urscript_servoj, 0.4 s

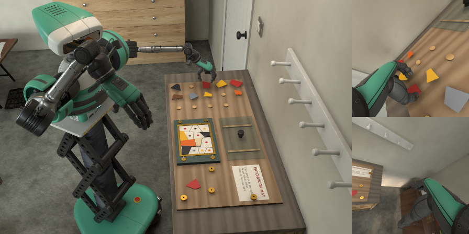R joints 124 44 -71 66 -99 104 -160, 507 -305 640, 0 0 -100, 100 0 0, 96, tips 15 -12 123, 21 106 124, 4 106 125, -13 107 122, -28 104 102. L joints -35 50 43 89 65 -52 -9, 315 653 89, 1 0 -100, -94 -34 -1, 49, tips 15 -15 124, 24 -79 125, 7 -79 126, -10 -40 66, -22 -39 60. Torso joints 390. Base. Camera 1012 -924 1319, -38 65 -66, 88 47 -4
servoj([2.1700, 0.7671, -1.2399, 1.1489, -1.7343, 1.8160, -2.7879]) # right
rq_move(0) # right
set_thumb([0.015, -0.012, 0.123]) # right
set_index([0.021, 0.106, 0.124]) # right
set_middle([0.004, 0.106, 0.125]) # right
set_ring([-0.013, 0.107, 0.122]) # right
set_little([-0.028, 0.104, 0.102]) # right
servoj([-0.6146, 0.8775, 0.7568, 1.5451, 1.1274, -0.9100, -0.1652]) # left
rq_move(126) # left
set_thumb([0.015, -0.015, 0.124]) # left
set_index([0.024, -0.079, 0.125]) # left
set_middle([0.007, -0.079, 0.126]) # left
set_ring([-0.010, -0.040, 0.066]) # left
set_little([-0.022, -0.039, 0.060]) # left
set_torso([0.390])
set_base([0.000, 0.000, 0.0000])

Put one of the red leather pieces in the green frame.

servoj([2.1701, 0.7683, -1.2398, 1.1497, -1.7343, 1.8162, -2.7885]) # right
servoj([-0.5372, 0.9003, 0.7000, 1.3358, 1.2193, -0.8547, -0.3534]) # left
rq_move(125) # left
set_thumb([0.015, -0.016, 0.124]) # left
set_index([0.024, -0.078, 0.125]) # left
set_middle([0.007, -0.078, 0.125]) # left
set_little([-0.021, -0.039, 0.060]) # left
set_base([0.000, 0.000, -0.0002])
